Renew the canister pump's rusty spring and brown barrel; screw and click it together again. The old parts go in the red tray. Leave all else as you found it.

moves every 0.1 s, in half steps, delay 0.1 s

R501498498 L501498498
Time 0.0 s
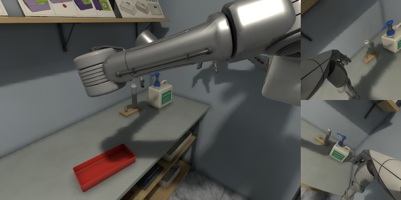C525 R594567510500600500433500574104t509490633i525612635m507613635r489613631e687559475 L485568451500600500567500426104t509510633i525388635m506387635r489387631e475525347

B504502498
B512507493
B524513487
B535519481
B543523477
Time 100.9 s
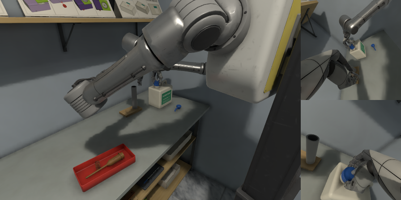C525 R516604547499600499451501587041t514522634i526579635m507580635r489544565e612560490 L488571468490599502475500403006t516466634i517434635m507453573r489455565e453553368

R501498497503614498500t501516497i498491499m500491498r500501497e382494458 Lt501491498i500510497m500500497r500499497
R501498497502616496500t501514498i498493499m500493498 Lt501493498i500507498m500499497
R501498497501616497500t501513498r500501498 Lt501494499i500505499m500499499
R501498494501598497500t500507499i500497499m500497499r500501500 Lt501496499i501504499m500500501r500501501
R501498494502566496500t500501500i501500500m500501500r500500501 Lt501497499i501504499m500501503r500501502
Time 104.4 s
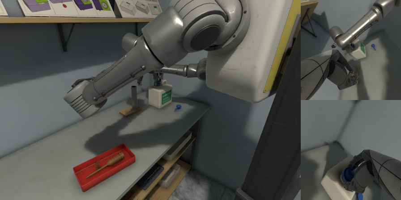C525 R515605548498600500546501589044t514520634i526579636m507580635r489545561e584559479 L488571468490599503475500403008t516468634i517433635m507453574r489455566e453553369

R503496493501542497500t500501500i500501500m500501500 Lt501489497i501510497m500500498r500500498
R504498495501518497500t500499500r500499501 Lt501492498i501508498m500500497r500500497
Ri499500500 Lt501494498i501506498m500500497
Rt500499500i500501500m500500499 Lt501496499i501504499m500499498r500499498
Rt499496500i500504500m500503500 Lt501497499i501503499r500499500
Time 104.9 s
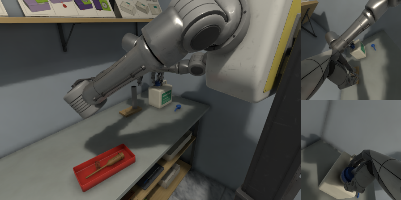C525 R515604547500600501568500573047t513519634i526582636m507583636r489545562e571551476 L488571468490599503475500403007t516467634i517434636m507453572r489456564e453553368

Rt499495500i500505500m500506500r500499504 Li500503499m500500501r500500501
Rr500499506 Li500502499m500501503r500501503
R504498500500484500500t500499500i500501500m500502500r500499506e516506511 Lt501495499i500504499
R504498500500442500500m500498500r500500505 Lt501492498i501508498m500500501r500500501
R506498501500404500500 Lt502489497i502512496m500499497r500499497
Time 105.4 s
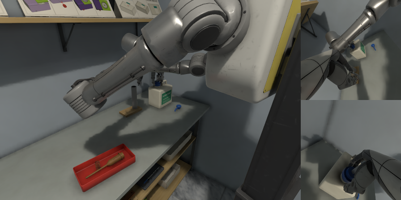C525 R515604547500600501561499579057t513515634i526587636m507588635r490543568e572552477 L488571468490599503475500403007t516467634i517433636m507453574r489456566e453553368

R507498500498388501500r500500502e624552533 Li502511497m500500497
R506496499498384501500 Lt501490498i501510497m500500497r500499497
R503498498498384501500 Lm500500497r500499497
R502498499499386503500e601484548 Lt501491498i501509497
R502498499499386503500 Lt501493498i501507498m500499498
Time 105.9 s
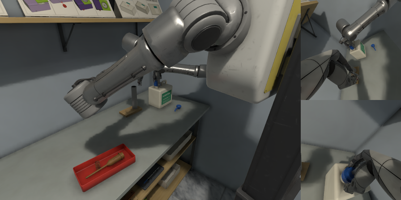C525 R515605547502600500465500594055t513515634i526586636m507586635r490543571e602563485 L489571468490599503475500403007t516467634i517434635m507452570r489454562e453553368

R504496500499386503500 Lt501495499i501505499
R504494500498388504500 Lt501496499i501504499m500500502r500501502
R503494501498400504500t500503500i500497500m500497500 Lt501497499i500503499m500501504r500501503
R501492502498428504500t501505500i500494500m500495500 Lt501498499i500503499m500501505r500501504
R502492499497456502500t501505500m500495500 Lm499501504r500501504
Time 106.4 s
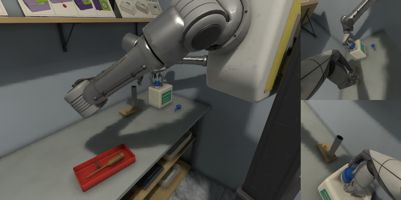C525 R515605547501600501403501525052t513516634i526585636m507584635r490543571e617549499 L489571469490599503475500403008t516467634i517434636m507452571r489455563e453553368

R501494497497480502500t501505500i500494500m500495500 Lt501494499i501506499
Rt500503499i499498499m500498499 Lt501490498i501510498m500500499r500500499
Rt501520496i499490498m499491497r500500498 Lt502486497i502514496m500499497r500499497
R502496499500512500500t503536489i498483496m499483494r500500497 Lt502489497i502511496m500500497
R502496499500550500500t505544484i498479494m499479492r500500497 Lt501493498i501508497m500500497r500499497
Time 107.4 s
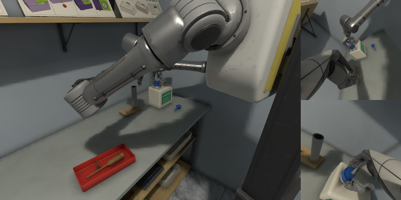C525 R516605547499600499442500581041t514522634i527579635m507580635r490543565e614557492 L488571469490599502475500403008t516467634i517434636m507452571r489455563e453553368

R501496497502616499500t500516497i498491498m500491498r500501497 Lt501496499i500505499m500500503r500500503
R501498497501614497500t500512498i499493499m500493498e376486459 Lt501492499i501508498m500499500r500500501
R502498496502614496500t500510498i499495499m500495499r500501498 Lt502489498i502511497m500500497r500499498
R502496496502610496500t500507499i499496499m500496499 Lt501490498i501510497m500500497
R501496494501582497500t500503500i500499500m500499500r500500501 Lt501493498i501507498m500500497r500499497
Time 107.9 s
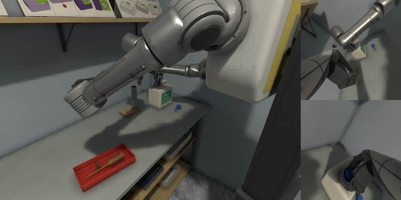C525 R515605548498600500541501591043t514520634i526579636m507580635r489545561e587559480 L488571468490599502475500403007t516466634i517434636m507453572r489455565e453553369

R501496494501550497500t500501500i500501500m500501500 Lt501495499i501505499m500499498
R503496493501524497500t500500499 Lt501496499i501504499m500499500
R504498495499502498500t500499500i500501500 Lt501497499i501503499m500500502r500501502
R503498498499456498500m500500499 Lt501498499i500503499m500501503r500501503
R503498498500412500500t499497500i499502500m500502500e603558525 Lm500501504r500501504
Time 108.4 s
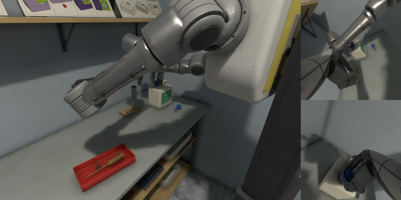C525 R515605548500600500564500577047t513519634i527582636m507582636r490545562e572551477 L488571468490599503475500403008t516467634i517434636m507452572r489455564e453553368

R505498497500390500500t499495500i499506500m500505500r500499502 Lt501498500r500501503
R506500499500386500500t499496500m500505500r500499505 Lt501494499i500505499
R504500500498384501500t500499500i500502500m500502500r500499506e616512543 Lt501491498i501508498m500500499r500500498
R504498500498384501500m500499500r500500506 Lt501493498i501507498m500500497
R503496498499384503500 Lt501495499i501506498r500499497
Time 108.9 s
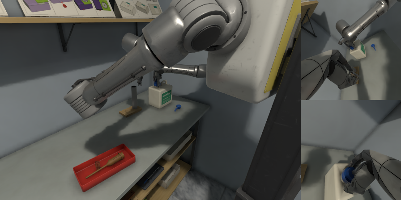C525 R515605547501600500471500596056t513515634i526587636m507587636r490543568e601562485 L488571468490599503475500403007t516467634i517434636m507453574r489456566e453553368

R503498498498386504500e574450558 Lt501496499i501504499
R504496500498388504500r500500501 Lt501497499m499500501r500500501
R504494502497394502500t500501500i500498500m500498500 Li500503499m499500502
R501492502498418504500t501505500i500495500m500495500 Li500503499m500500503r500501503
R501492502498448504500i500495500m500495500 Lt501495499i500504499
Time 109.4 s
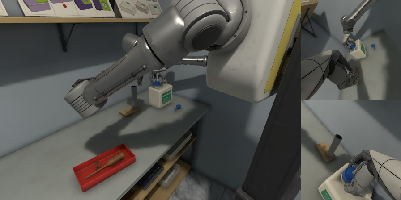C525 R515605547501600501404501528053t513516634i526585636m507585636r490544571e617549499 L489571469490599503475500403008t516467634i517434636m507453574r489455565e453553368

R503496498498474501500t501505500i500494500m500495500 Lt501492499i501508498m500499500r500500501
Ri500498499m500498499 Lt502489498i502511497m500500497r500499497
Rt501519496i499491498m500491497r500500498 Lt501490498
R502496499498504501500t503535490i498483496m500484494r500500497 Lt501493498i501508498m500500497
R502496499500538500500t504543484i498478494m499479492r500500497 Lt501495499i500506499m500499497r500499498
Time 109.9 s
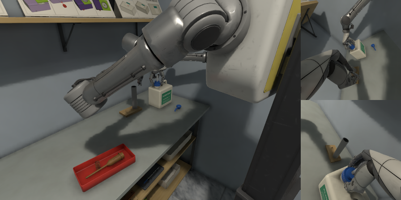C525 R516605547500600500401500512043t514521634i526580635m507580635r490544570e616544502 L488571469490599503475500403007t516466634i517434636m507453572r489455564e453553368

R501496497500578500500t504541486i498479495r500500497 Lt501496499i500504499m500500499r500500499
R501496497501602502500t504541485i497478494m499478492r500500497 Lt501497499i500503499m500500502r500500501
R501496497503610501500t504538487i497479494m500479493r500500497 Lt501497499m500501504r500501503
R501496497503614501500t503532490i497483496m500483495r500500497 Lt501498499m500500504r500501503
R499496498502616499500t502526493i498485497m500486496r500501497 Li501503499m500500503r500501503
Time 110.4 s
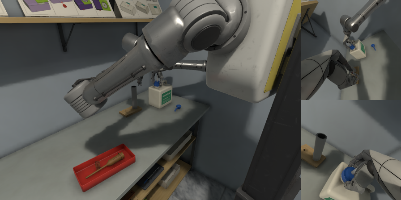C525 R516605547500600499436501577042t514522634i526579635m507580635r490544565e615556494 L488571468490599502475500403008t516467634i517434636m507453573r489455565e453553368

R501498497502616499500t501521495i498488498m500488497r500501497 Lm500500503
R501498497503616498500t501518497i499490499m500490498 Lt501496499r500500502
R501498497502614496500t501515497i499492498m499492498r499501498 Lt501492498i500507498m499500500r500500499
R501498497501614497500t501514498i499493499 Lt501488497i501512496m500500497r500499497
R501498494501592497500t500507499i499497499m500497499r500501500 Lt502487497i502513496
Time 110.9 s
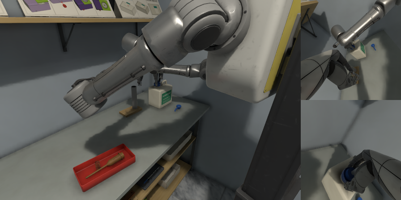C525 R515605548499600499535501594043t514520634i526579635m507580635r489545561e589560481 L488571468490599503475500403007t516467634i517434635m507453576r489456567e453553368

R503496493501560497500t500501500i500501500m501500500r501499501 Lt501488497m500500497r500499497
R503496493501530497500t500500499m501500500 Li502511497m500500497r500499497
Rt500499500i500501500m501500500 Lt501490498i501510498m500500497
R503498498500470500500t500499500m500501500e532518513 Lt501492498i501508498m500500497r500499497
R503498498500422500500t500498500i500501500m500501500 Lt501494499i501506498m500499497
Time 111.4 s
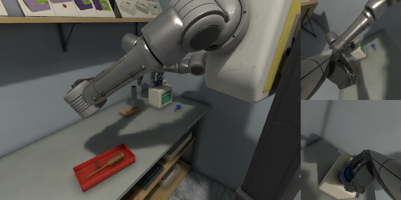C525 R515605547500600500566500575047t513519634i527582636m508583636r490544562e571550477 L488571468490599503475500403007t516466634i517434636m507453571r489454562e453553368

R505498497500394500500t499495500i500504500m499504500r500500502 Lt501496499i501505498m500499499r500500501
R506498499500386500500t499496500i499505500m499505499r500499505e624538536 Li500504499m500500502r500501503
R504498500500386500500t500498500i499503500r500499506 Lt501497499i500503499m500501504r500502504
R504498500498386501500m500500499r500499506 Lm500501504r500501503
R502498499499384503500t500501500m500498500r499500504e595476551 Lt501498500i500503499m500500504r500501503
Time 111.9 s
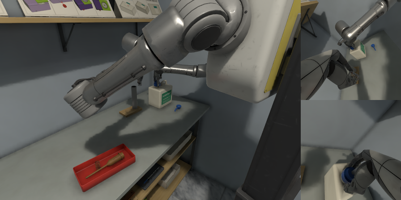C525 R515605547501600500477500597056t513515634i526586636m507588635r490543567e599562485 L488571468490599503475500403008t516467634i517434636m507453572r489455564e453553368

R502498499498386504500r499500503 Lr500501503
R504496500498388504500 Lt501494499i501506499r500500501
R504496500497390502500r500500501 Lt501495499i501505499m500500499r500500499
R502492503498410504500t501504500i500496500m500497500 Lt501496499i501504499
R499490503498440504500t501505500i500495500m500496500 Lt501497499i500503499m499500500r500500501
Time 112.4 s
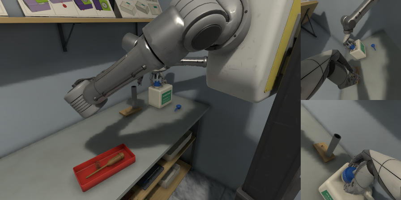C525 R516606547502600501405501532054t513516634i526586636m507586635r489543571e617550499 L489571469490599503475500403008t516467634i517434636m507453575r489456566e453553368

R500494500498468504500i500495500m500496500
R502494499498486501500t501504500i500495500m500496500 Lt501498499i500502499m500500502
Rt500499500i500496500m500496500 Lt501498500r500500501
Rt500501500i500499500m500500501 Lm500500502
Rt501518497i499491498m500492498r500500498 Lt501493499i501507499
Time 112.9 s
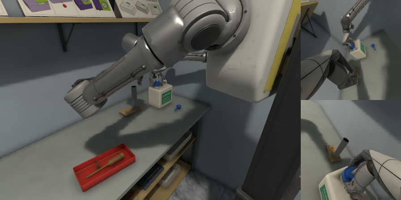C525 R516605547500600500401500511046t513518634i526580636m507581635r489543571e616543502 L488571468490599503475500403008t516468634i517434635m507453576r489456568e453553368

R502498499500528500500t503536490i498483496m500485495r500500497e502522487 Lt502488497i502511497m500500497r500500498
R502498499500568500500t505544484i498478494m499480492r500500497 Lt501490497i501510497r500500497
R501498497501596502500t504541485i498480494m499482493r500500497 Lt501494498i501506498m500500497
R501498497501608502500t504539486i497478494m499481493r500500497 Lt501495499i500504499m500500497r500499497
R501496497503614501500t503534489i497481495m500483494r500500497 Lt501496499i500503499m500500499r500499499
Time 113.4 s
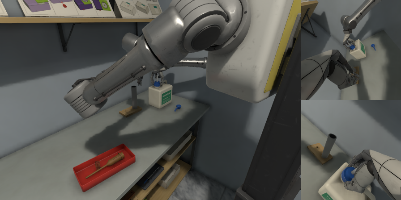C525 R516605547500600499418501558041t514522634i527579635m506580635r489543567e618552498 L489571468490599503475500403007t516467634i517435635m507453574r489456565e453553368

R499498498502616499500t502529492i497484496m500486496r500501497 Lt501497499i500503499m500500501r500500501
R501498497502616499500t502523494i498487497m500489497r500501497 Li500502499m500500502r500501502
R501496497503614498500t501518496i498490498m500491498r500501497 Lt501497500m500500503r500501503
R501498497502614496500t501515497i498491498m500493498 Lt501494499i501505499
R501498497501614497500t501514498i498491499r500501498 Lt501490498i501510498m500500499r500500499
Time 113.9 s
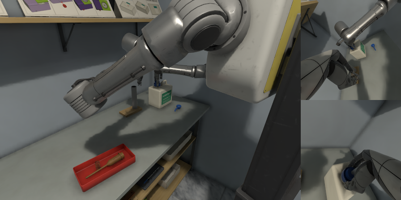C525 R515605547499600499509501600042t514521634i526579635m507580635r489544562e597562483 L488571468490599503475500403008t516467634i517433635m507453575r489456567e453553369

R501496494501600497500t500508499i499495499m500496499r500501500 Lt502489497i502512497m500500497r500500497
R503496493502570496500t500502500i501500500m500500501r500500501 Lt501492498i501509498m500500497
R503498493502540496500t500500499i501501500m500501500 Lt501494498i501506498m500500497r500499497
R504496495 Lt501495499i501505499r500499499
R503496498500484500500t500499500i499500500m500500499e514504508 Lt501496499i501504499m499500500r500499500
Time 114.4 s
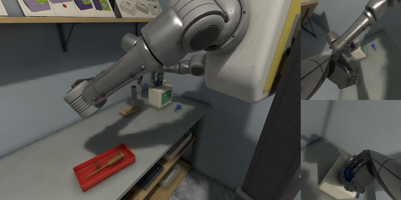C525 R515605547500600500568500574046t514520634i527581636m507582635r489545562e572551476 L488571468490599503475500403007t516467634i517434636m507452572r489455563e453553369

R504498500500436500500i499500500m500500499 Lt501497499i500503499m500500502r500500502
R503498498500402500500t499495500i499504500m500504500 Li500503499m500500503r500501503
R505498497500388500500t499495500i500506500m500506500r500499504e624548533 Lt501498499m500500503r500501503
R503498498500386500500t499497500m500505500r500499506 Li500502499m500500503r500501503
R504500500498384501500i500501499m500501500r500499506 Lt501497500i501503499m500500503
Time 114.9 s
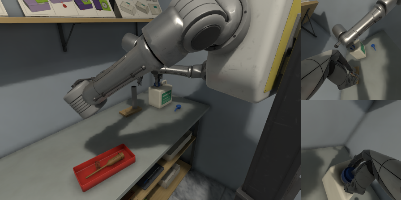C525 R515605547501600501504499600056t513515634i526586636m506587635r489544565e591561481 L488571468490599503475500403008t516468634i517434636m507453574r489456566e453553368

R503498501497384502500m500498500r500500505e600482551 Lt501493499i501506498m500500501
R503496501498386504500t500501500i500499500r500500503 Lt501489498i501510497m500500498r500499498
R502494499498388504500 Lt502487497i502513497m500500497r500500497
R502496499498388504500 Lt501490497i501511497m500500497r500500497
R503494501498402504500t500502500i500498500m500498500 Lt501493498i501508498m500500497r500499497
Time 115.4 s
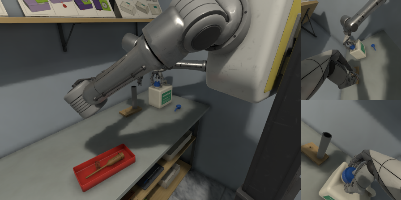C525 R515606547502600501416501554055t513516634i526586635m506586635r489544571e615556494 L488571468490599503475500403006t516466634i517434636m507453574r489456565e453553368

R502492503498432504500t501505500i500495500m500496500 Lt501495499i501506498m500500497
R501492502498460504500m500496500 Lt501496499i501504499
R501494497498482501500t501504500i500495500m500496500 Lt501496499i501503499m500500501r500500501
Rt500499500i500495500m500496500 Lt501497499i500502499m500500503r500501502
Ri500495500m500496500 Lm499500504r500501503
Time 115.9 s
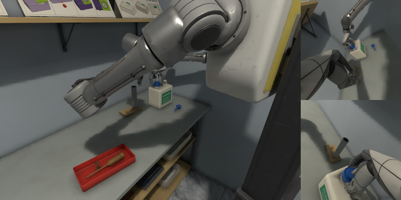C525 R516605547500600501401500511046t513519634i526581635m506581635r489544571e616545502 L488571469490599503475500403008t516467634i517434636m507453572r489455564e453553368

R502498499498516501500t501513498i499494499m500495499 Lt501498500m499500503r500501503
R503498498500554500500t503530493i498487497m500488496r500500497 Lt501495499i501506499
R503498498500588500500t505544485i497479494m500481493 Lt501490498i501510498m500500499r500500499
R501498497501602502500t504543485i497478494m499480493r500500497 Lt501491498i501509498m500500497r500499497
R500498496503604501500t505543484i497475493m499477492r500500497 Lt501493498i501506498
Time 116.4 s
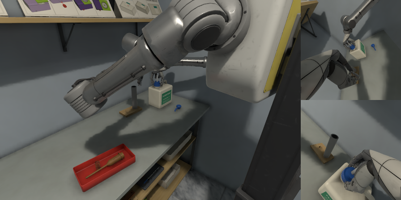C525 R516605547500600499415501553042t514522634i526579635m507580635r489544568e618551498 L488571469490599502475500403007t516467634i517434636m507453574r489456566e453553368

R500498496502604499500t504543485r500500497 Lt501495499i501505499m500500498r500499498
R501498497502606499500t504543484r500501497 Lt501496499i500504499r500499500
R501498497502606499500t504543484r500501497e400512456 Lt501497499i500503499m500500501r500500501
R500498496502604499500t504544484r500501497 Lm500500503r500501503
R500498496503604498500t504544484r500501497 Lt501498499i500503499
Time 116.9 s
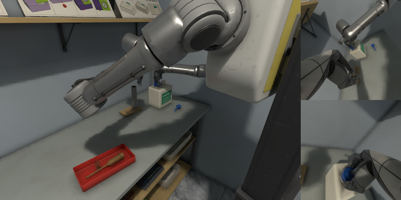C525 R516606548499600499493501600041t514521634i526579635m506579635r489545563e602562485 L488571468490599502475500403008t516467634i517434636m507453573r489455564e453553368

R501498494502594496500t504544484 Lt501498500m500500503r500501503
R501498494501568497500t504544484r500501498 Lt501497500
R501498494501546497500t504544484r500501499 Lt501494499i501506499m500500501
R502496496502538499500t504544484 Lt501495499i501505499m500500499r500500499
R502498496500536500500t504544484 Lt501496499i501504499
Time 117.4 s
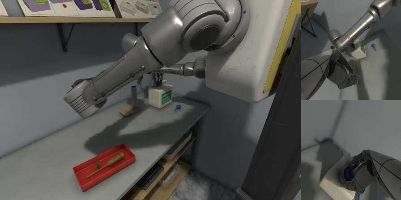C525 R516606547500600500555500584041t514521634i527579635m507579635r489546560e579556478 L488571469490599503475500403008t516467634i517434636m507453576r489456568e453553368

R502498496500536500500t504544484 Lt501497499i500503499
R501498494500532500500t504544483i496477493 Lm500500501
Rt504544483 Lt501498499i500502499r500500501
Rt504543484 Lm500500502
Rt504543484m499477491 Lr500500502
